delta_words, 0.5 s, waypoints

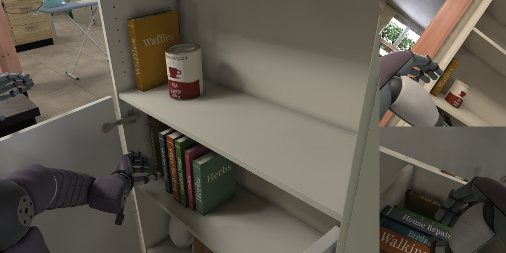R -157 620 867, 67 36 65, -69 1 72, 30, tips 15 19 140, 21 64 141, 4 64 141, -12 65 136, -28 68 120. L -478 332 826, 97 4 -23, -22 42 -88, 114, tips 15 24 137, 21 -109 141, 4 -109 141, -13 -110 136, -28 -111 118. Camera 753, -3 48 88, 100 7 0

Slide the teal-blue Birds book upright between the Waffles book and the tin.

R right 12 down 18 away 10 tipaway 0 close 1t500500500i500500500m500500500r500501500l500501500 L right 0 tipaway 0
